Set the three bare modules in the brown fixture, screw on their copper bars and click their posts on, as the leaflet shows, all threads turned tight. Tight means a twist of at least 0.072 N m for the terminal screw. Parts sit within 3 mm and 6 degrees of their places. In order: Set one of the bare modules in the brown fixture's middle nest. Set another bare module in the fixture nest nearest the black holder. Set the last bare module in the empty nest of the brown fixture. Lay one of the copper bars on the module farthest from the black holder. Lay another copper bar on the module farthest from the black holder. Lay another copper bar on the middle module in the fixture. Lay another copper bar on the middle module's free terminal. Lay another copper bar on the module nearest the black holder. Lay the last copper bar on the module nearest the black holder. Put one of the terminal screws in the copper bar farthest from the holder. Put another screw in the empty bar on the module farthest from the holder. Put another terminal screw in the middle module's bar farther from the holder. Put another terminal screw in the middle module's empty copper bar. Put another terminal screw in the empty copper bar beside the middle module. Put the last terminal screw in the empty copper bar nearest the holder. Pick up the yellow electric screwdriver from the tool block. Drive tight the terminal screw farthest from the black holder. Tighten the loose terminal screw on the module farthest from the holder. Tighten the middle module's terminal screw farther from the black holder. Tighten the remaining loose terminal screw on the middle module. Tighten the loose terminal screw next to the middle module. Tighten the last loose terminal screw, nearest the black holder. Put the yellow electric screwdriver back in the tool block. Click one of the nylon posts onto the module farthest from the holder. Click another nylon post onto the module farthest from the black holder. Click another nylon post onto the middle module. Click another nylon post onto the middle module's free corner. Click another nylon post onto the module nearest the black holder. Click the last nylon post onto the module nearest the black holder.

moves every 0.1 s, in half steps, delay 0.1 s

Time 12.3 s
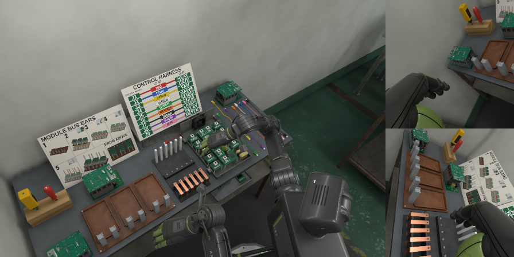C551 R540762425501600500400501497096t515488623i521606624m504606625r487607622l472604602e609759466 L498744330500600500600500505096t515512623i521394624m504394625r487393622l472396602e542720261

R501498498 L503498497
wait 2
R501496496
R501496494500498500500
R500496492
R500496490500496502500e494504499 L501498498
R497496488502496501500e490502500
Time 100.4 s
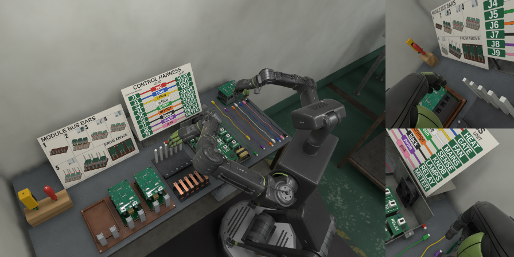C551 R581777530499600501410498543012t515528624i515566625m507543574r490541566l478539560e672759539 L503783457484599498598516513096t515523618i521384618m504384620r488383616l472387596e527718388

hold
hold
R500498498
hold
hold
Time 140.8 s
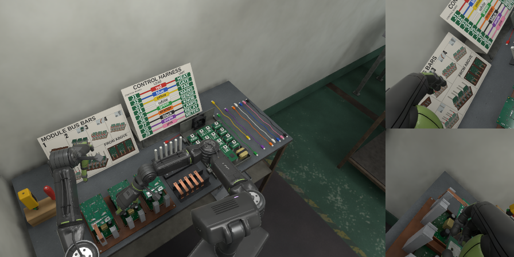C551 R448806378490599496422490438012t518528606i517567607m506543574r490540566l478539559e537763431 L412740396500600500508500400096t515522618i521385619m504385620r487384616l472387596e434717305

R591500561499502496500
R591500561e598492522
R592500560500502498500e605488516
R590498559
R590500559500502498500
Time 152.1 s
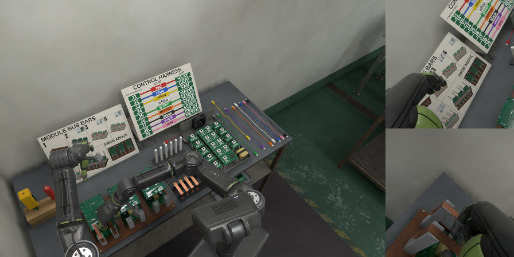C551 R427812364491600499422493437013t518528606i517567608m507544574r490541566l478539559e516766415 L412740396500600500508500400096t515522618i521385619m504385620r487384616l472387596e434717305

R507472502
R526466514500502500500
R551470531
R573480548e564490555
R586492558498502500500e582498559
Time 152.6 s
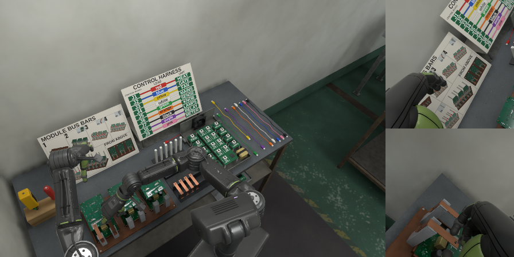C551 R433806369491600499422493438013t518528606i517567608m507544574r490541566l478539559e520763420 L412740396500600500508500400096t515522618i521385619m504385620r487384616l472387596e434717305

R592500560498502499500e591506554
R592500560498502499500e594502548
R592500560498502499500
R592500558498502499500
R594500560
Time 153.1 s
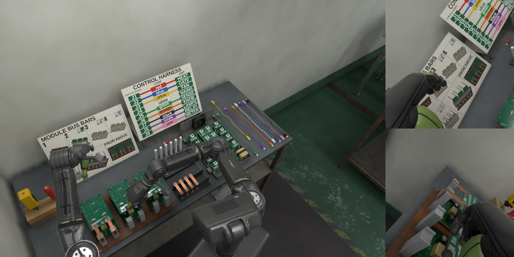C551 R460806387491600497420491440013t518528606i517567608m507544574r490541566l478539559e551763436 L412740396500600500508500400096t515522618i521385619m504385620r487384616l472387596e434717305

R592500560498502499500
R592500560
R592500558498502499500e606488504
R590500559
R591500561500502498500
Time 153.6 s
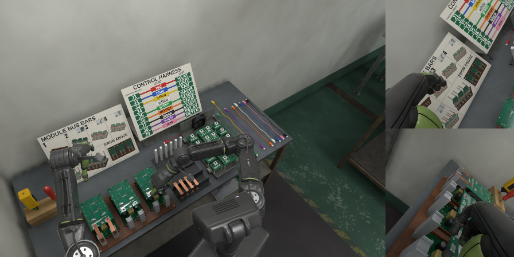C551 R482806402491600496419490442013t518528606i517567608m507544574r490541566l478539559e575762438 L412740396500600500508500400096t515522618i521385619m504385620r487384616l472387596e434717305

R590504559499502496500
R588508557
R586518558500502498500
R584526558
R577532556
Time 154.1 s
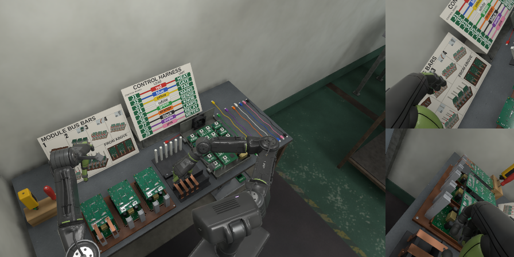C551 R506809418492600495418491444013t518528606i517567608m507544574r490541566l478539559e601758433 L412740397500600500508500400096t515522618i521385619m504385620r487384616l472387596e434717305

R567532550
R546528528
R524522507
R510510498
hold
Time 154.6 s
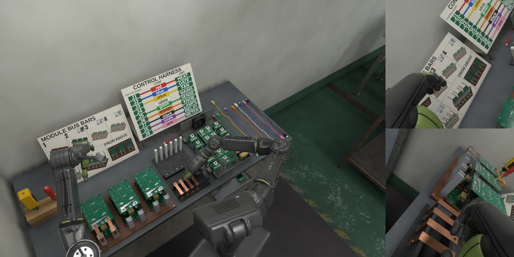C551 R520817427492600495418491443013t518528606i517567608m507544574r490541566l478539559e612755428 L412740397500600500508500400096t515522618i521385619m504385620r487384616l472387596e434717305

R499498496
hold
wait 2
R499498496
R497498497
hold
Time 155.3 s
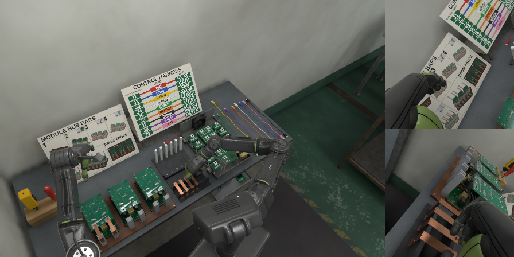C551 R519817427493600495418491443013t518528606i517567608m507544574r490541566l478539559e612755428 L412740396500600500508500400096t515522618i521385619m504385620r487384616l472387596e434717305

hold
hold
R501504498
R501514498500498500500
R501520498
R501520496
